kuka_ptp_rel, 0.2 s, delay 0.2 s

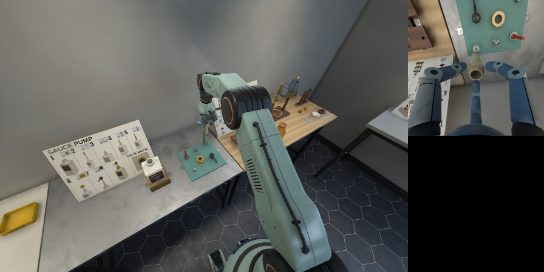R joints 2 50 55 0 69 -65, 644 -20 217, -1 0 -100, 45 89 -1, 41, tips 0 -29 146, 25 14 147, -25 14 147. Torso joints 285. Base. Camera 47 186 794, 64 -21 -74, -31 -95 0

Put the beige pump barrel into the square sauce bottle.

GRIP(30.7)
SET_thumb({thumb_x 0.0, thumb_y 2.4, thumb_z 0.0})
SET_index({index_x -2.1, index_y -1.5, index_z 0.0})
SET_middle({middle_x 2.6, middle_y -1.1, middle_z 0.0})
